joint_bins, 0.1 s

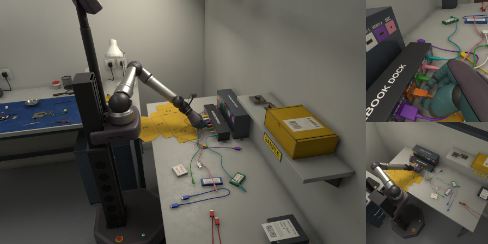R joints -74 79 -58 109 4 11 151, 567 70 884, 71 2 -71, 5 -100 3, 1, tips 14 35 123, 16 59 126, 7 45 63, -10 43 56, -22 42 51. Torso joints 727. Base. Camera 201 -1341 1819, 13 84 -53, 98 -17 -4

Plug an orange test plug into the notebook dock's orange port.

135 119 133 124 123 136 117 0 128 128 128 128 128 128 128 128 128 128 128 128 128 128 128 128 128 128 128
